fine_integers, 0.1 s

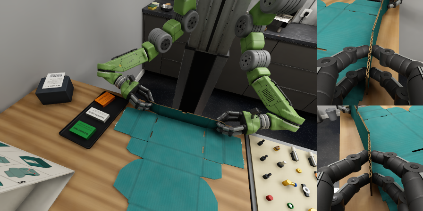R 431 -195 927, 18 92 -35, 97 -22 -6, 0, tips 19 -7 146, 18 7 145, -18 7 146, -18 -6 146. L 428 120 926, 18 -92 -34, -97 -22 7, 0, tips 19 7 145, 18 -7 145, -18 -8 147, -18 5 147. Base. Camera 879 -53 1427, -67 -15 -73, -30 95 9
43147,-19461,92718,-16695,-12774,-10929,0,1891,-652,14576,1842,672,14522,-1842,748,14649,-1842,-595,14598,42751,11968,92604,16630,-12630,10953,0,1895,683,14527,1842,-654,14487,-1842,-804,14704,-1842,528,14686,0,0,0

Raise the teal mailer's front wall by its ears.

43190,-18904,92752,-13798,-16332,-10950,0,1881,692,13896,1842,-1101,13713,-1842,-1343,13480,-1842,1263,13580,42787,11452,92659,13781,-16280,10963,0,1878,-445,14012,1842,1038,13693,-1842,1493,13410,-1842,-1759,13327,7,3,2
